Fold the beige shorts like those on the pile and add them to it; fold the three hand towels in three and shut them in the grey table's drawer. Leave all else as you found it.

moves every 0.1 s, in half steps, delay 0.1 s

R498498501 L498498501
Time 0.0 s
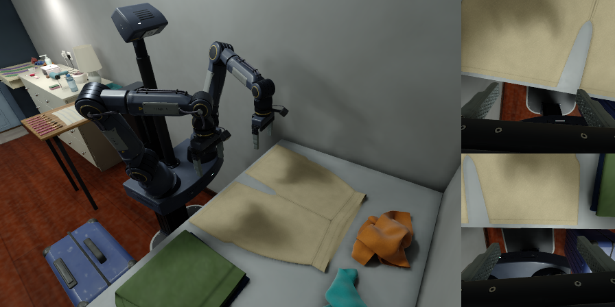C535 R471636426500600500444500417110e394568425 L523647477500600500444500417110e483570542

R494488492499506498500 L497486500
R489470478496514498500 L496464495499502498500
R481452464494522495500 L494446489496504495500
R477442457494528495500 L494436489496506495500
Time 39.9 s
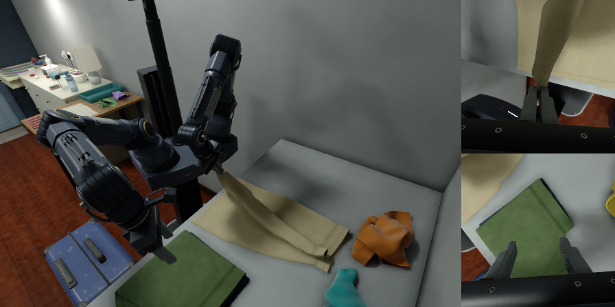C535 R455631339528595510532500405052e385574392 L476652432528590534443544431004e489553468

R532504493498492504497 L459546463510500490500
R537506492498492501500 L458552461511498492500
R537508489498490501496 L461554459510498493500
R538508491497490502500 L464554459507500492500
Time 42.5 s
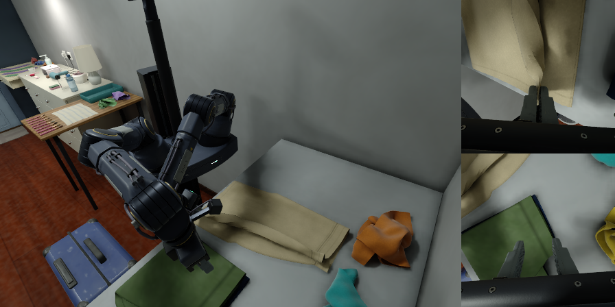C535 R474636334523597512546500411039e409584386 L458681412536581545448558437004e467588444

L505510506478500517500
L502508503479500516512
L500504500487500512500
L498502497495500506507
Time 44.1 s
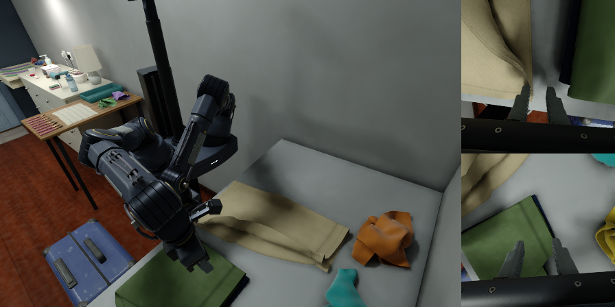C535 R474636334523597512546500411039e409585386 L450683400505600506436508424023e479575449

L516420495492518509500
L526424501496520505500
L540432510498524501500
L554436522500526500500
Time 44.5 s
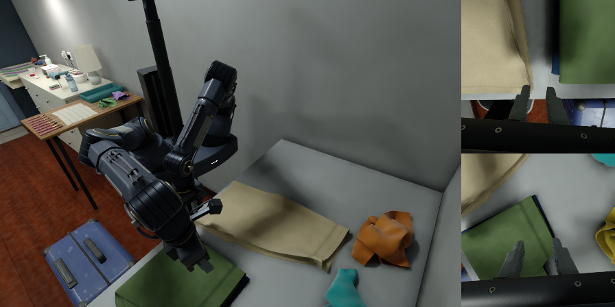C535 R475636334523597512546500411039e409584386 L453668399500600500427500432023e487566455

L571440531500526500500e564466545
L575448533500524500500
L551468524500514500500
R500498503
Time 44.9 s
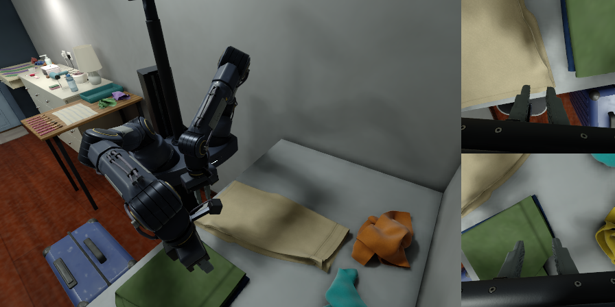C535 R475636334523597512546500411039e408584386 L466656404500600500415500447023e499559465

L501498504
L500500503502500499500
hold
hold
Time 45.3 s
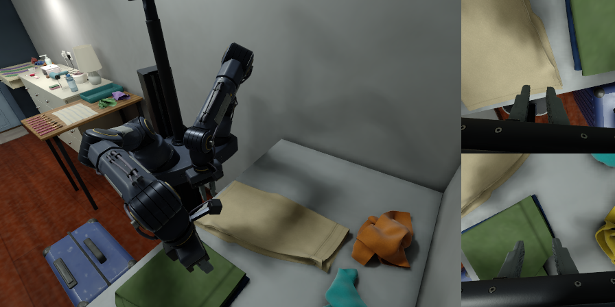C535 R474636334523597512546500411039e409584386 L469654405500600500414500449023e500558467

R506500518498496501503 L520498507500508500503
R510502533497494502500 L540498513500516500505
R513504540495492504500 L553500517498522501500
R513506543495492504505 L553502517498524501508
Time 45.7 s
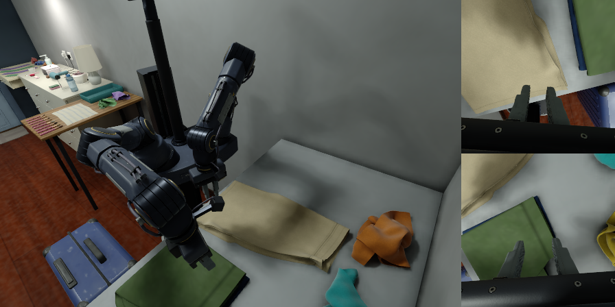C535 R476636337522597512548500412039e407583386 L473654406500600500411500454023e503558468

R514510545496492505500 L556502518500526500500
R514514545496492505500 L558502517500528500504
R517518545496490505500 L560504520500530500500
R516520548496490505504e501498502 L561506521500530500503
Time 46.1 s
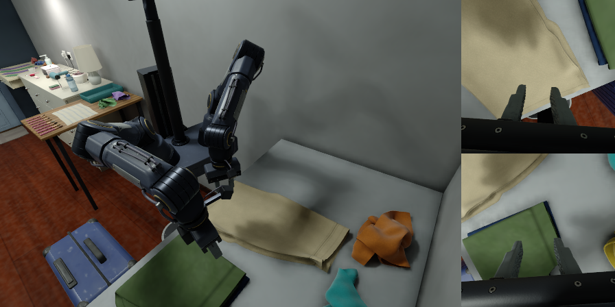C535 R479639347517598510554499416044e406578388 L486655410500600500403500475035e513557474

R517522550496490505500 L561508521500532500500
R517528550496488505500 L563510520500534500505
R517530550495488506500 L561512521499534498500
R517534550495488506505 L560514523499534498504
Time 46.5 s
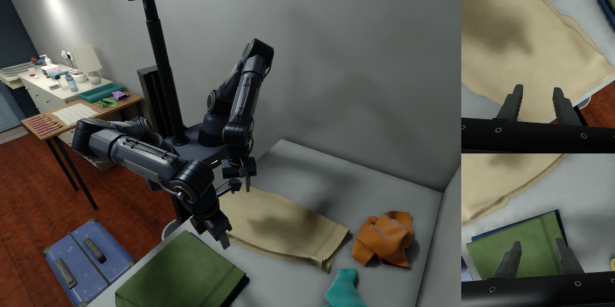C535 R482644356513599509560499420048e406578389 L498657413499600500400499495043e519558478

R519536548495488506500 L557516522500536500500
R521542547495488506500 L557518519500538500504e540520517
R519544546495488506500 L553520520500536500500e538520517
R518544544496486505504 L550522523500536500505e532518516
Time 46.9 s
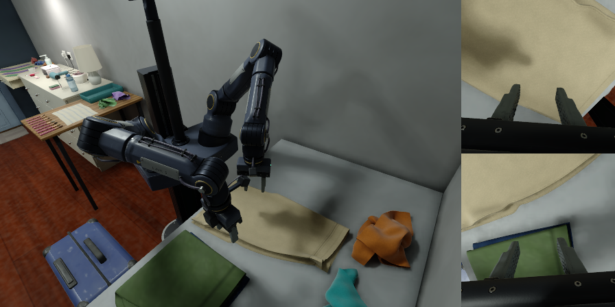C535 R487654367507600505568499427053e411578389 L512661418500600500403500525051e528561483

R520546543494486505500 L547524522500538500500e531518514
R520546540494488505500 L543524520500536500504e530520513
R519546538495488506500 L542524519499536498500
R518550537496488505500 L539528518499534498500
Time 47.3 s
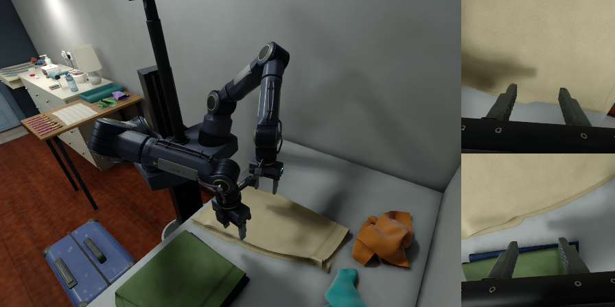C535 R491664375503600502575499434057e418581389 L522666422499600500414499550060e535565487

R519552536497492502500 L534538519500524500500
R521558534498496501503 L533550520500512500500
R517558530e531536494 L526556518
R514554522 L518556514
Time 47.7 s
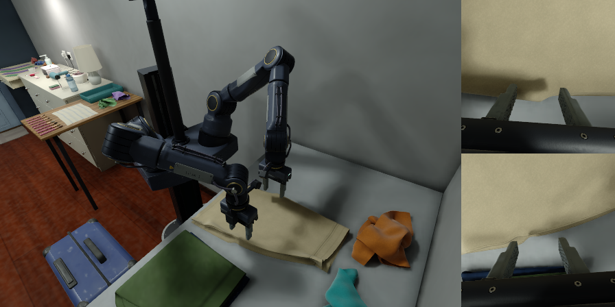C535 R496676382500600500578500438057e425586389 L530676426499600500422500563060e539570487

R506542511 L508544507
R501532504 L502532503
R498524501 L498522501
R498516501 L498518501
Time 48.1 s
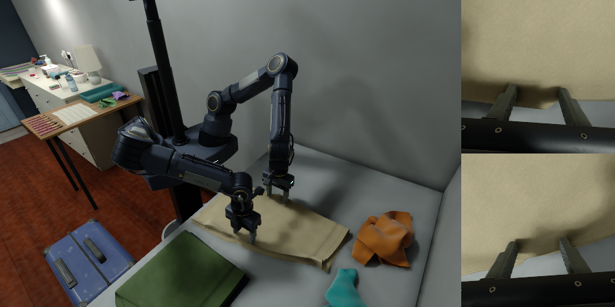C535 R497685385500600500578500437060e427591388 L531685427499600500422500563060e541574485

R498510501 L498512501
R498508501 L498508501
R498508501 L498508501
R498506501500500500497
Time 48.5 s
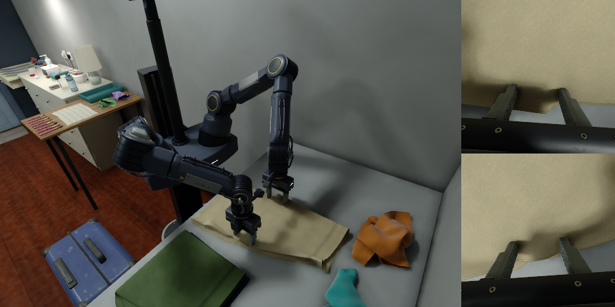C535 R497686384500600500578500437060e428591388 L531686427500600499422501563060e541575484

R498506501500500500496
R498506501500500500509
hold
hold
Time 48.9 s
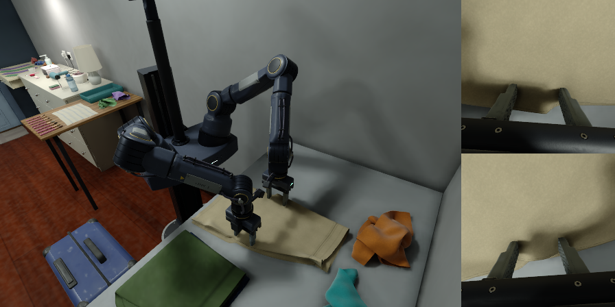C535 R497686384500600500578500437056e428591388 L531686427500600499422501563060e541575484

hold
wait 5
R497506502500500500490 L498506501501500502490
hold
hold
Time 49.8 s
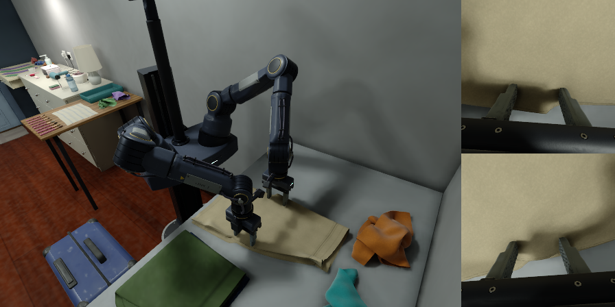C535 R497686384500600500578500437059e428591388 L531686427500600500422500563060e541575484

hold
hold
hold
R498506501500500500490 L497506502501500502490
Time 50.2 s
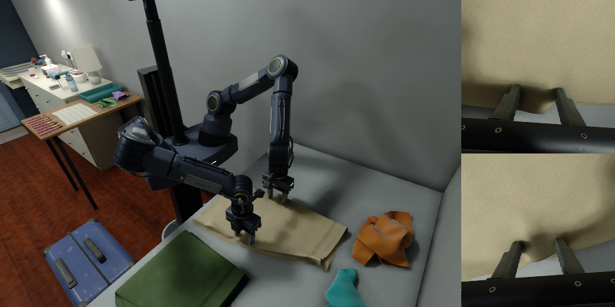C535 R497686384500600500578500437049e428591388 L532686426500600500422500563050e541575484

R498504501
hold
hold
R497504502500500500490 L497504502500500500490
hold
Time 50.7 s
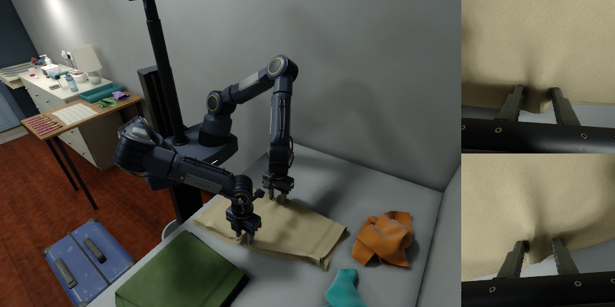C535 R497686384500600500578500437039e428591388 L532686426500600500422500563040e541575484

L498506504500500500497
hold
R497504502500500500490 L498506504501500502490
hold
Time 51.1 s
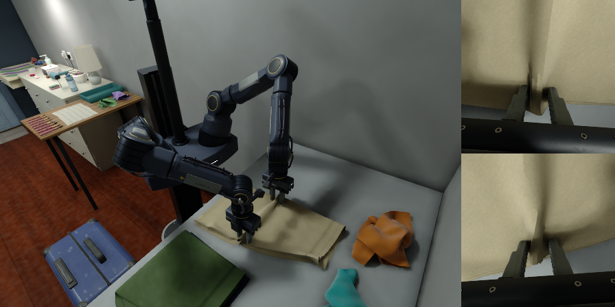C535 R497686384500600500578500437030e428591388 L531686426501600499422501563029e541575484

R498506501500500500497
hold
hold
hold
R498498501 L498500501500500500500
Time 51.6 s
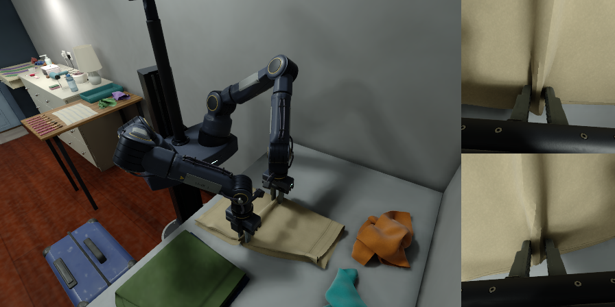C535 R497686385500600500578500437019e428591388 L531686427500600500423500563020e541575484

hold
L498500501
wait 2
R498502501500500500491 L498502501500500500490
R498504501500500500491 L498504501500500500490
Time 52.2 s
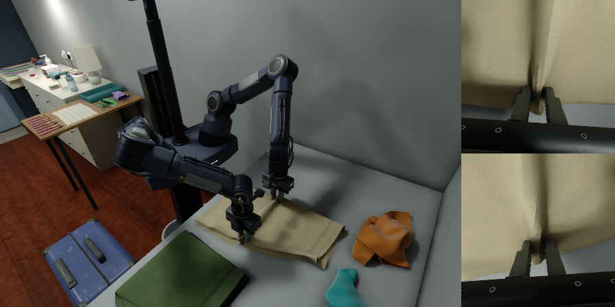C535 R498686384500600500578500437018e428591388 L531686427500600500423500563019e541575484

R498506501500500500491 L498506501500500500490
R498506501 L500508503500500500494
R498506501500500500494 L500508503500500500494
R498508501500500500494 L500508503500500500494
